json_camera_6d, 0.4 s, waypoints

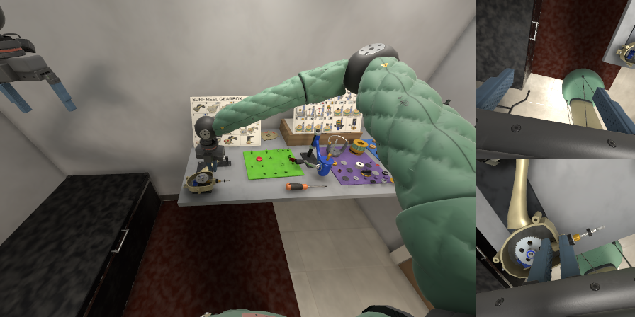R -114 45 734, 0 75 66, 99 10 -11, 12. L -532 -145 456, 0 75 66, 100 -4 5, 110. Base. Head -4 41. Camera 1426, 0 -75 -66
{"right": {"position": [-0.114, 0.045, 0.734], "rotation": [0.149, -0.655, 0.741, 0.989, 0.100, -0.110], "gripper": 0.012}, "left": {"position": [-0.532, -0.145, 0.456], "rotation": [-0.070, -0.658, 0.750, 0.998, -0.045, 0.055], "gripper": 0.110}, "base": [0.000, 0.000, 0.000], "head": [-0.070, 0.724]}

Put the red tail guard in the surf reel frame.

{"right": {"position": [-0.019, 0.024, 0.763], "rotation": [0.545, -0.556, 0.627, 0.838, 0.364, -0.407], "gripper": 0.026}, "left": {"position": [-0.533, -0.145, 0.456], "rotation": [-0.071, -0.657, 0.751, 0.997, -0.044, 0.056], "gripper": 0.110}, "base": [0.000, 0.000, 0.000], "head": [-0.069, 0.724]}
